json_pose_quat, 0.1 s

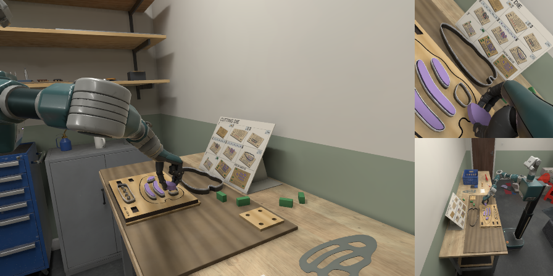R 521 -102 97, 0 -1 -100, 97 25 0, 25, tips 15 27 124, 24 67 125, 7 67 125, -10 42 56, -22 42 51. Base. Camera 244 -917 416, 46 87 -19, 88 -48 -5
{"arm": {"position": [0.521, -0.102, 0.097], "rotation": [0.004, 0.611, 0.792, -0.005], "gripper": 0.025, "thumb": [0.015, 0.027, 0.124], "index": [0.024, 0.067, 0.125], "middle": [0.007, 0.067, 0.125], "ring": [-0.010, 0.042, 0.056], "little": [-0.022, 0.042, 0.051]}, "base": [0.000, 0.000, 0.000]}

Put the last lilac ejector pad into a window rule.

{"arm": {"position": [0.538, -0.070, 0.095], "rotation": [0.002, 0.709, 0.705, -0.006], "gripper": 0.010, "thumb": [0.018, 0.044, 0.119], "index": [0.023, 0.058, 0.123], "middle": [0.006, 0.060, 0.122], "ring": [-0.011, 0.042, 0.056]}}
